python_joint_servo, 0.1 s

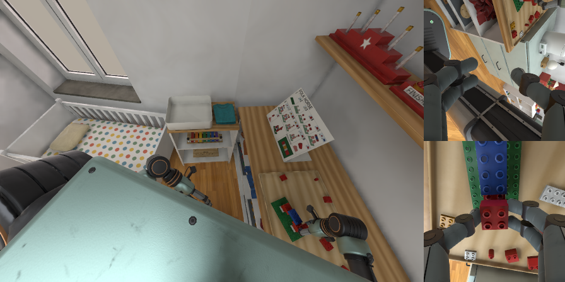R joints -24 31 110 28 -83 56, 293 -362 108, 0 0 -100, 69 -72 0, 26, tips 0 -21 145, 12 21 146, -12 21 146. L joints -38 15 139 59 -94 103, 192 94 272, -10 -72 -68, -3 -68 73, 39, tips 0 29 146, 12 -28 147, -12 -28 147. Torso joints 920. Base. Camera 115 27 868, 50 21 -84, 39 -92 0
right.servo_j([-0.419, 0.537, 1.916, 0.487, -1.456, 0.986])
right.gripper.move(0.026)
right.move_thumb(0.000, -0.021, 0.145)
right.move_index(0.012, 0.021, 0.146)
right.move_middle(-0.012, 0.021, 0.146)
left.servo_j([-0.662, 0.254, 2.426, 1.023, -1.644, 1.798])
left.gripper.move(0.039)
left.move_thumb(0.000, 0.029, 0.146)
left.move_index(0.012, -0.028, 0.147)
left.move_middle(-0.012, -0.028, 0.147)
torso.move(0.920)
base.move(0.000, 0.000, 0.000)

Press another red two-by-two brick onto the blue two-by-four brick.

right.servo_j([-0.407, 0.511, 1.890, 0.467, -1.447, 0.957])
right.gripper.move(0.011)
right.move_thumb(0.000, 0.002, 0.135)
right.move_index(0.012, 0.003, 0.139)
right.move_middle(-0.012, 0.003, 0.139)
left.move_index(0.012, -0.028, 0.146)
left.move_middle(-0.012, -0.028, 0.146)
